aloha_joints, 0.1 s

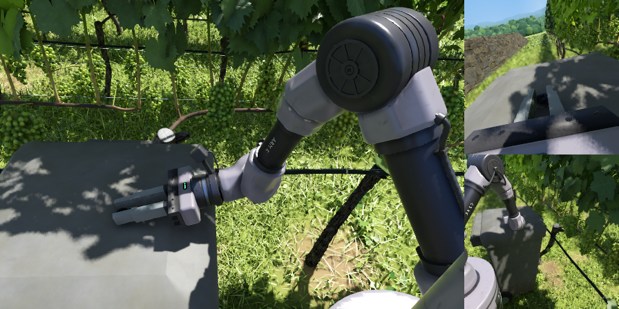R joints -36 37 125 93 78 -4, 306 470 908, -8 96 -26, 100 9 0, 23. Torso joints 10. Camera -112 331 1404, 76 -10 -64, -7 -99 8
[-0.635, 0.641, 2.175, 1.631, 1.356, -0.076, 0.21, 0.010]

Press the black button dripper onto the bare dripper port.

[-0.631, 0.592, 2.182, 1.617, 1.335, -0.026, 0.00, 0.010]
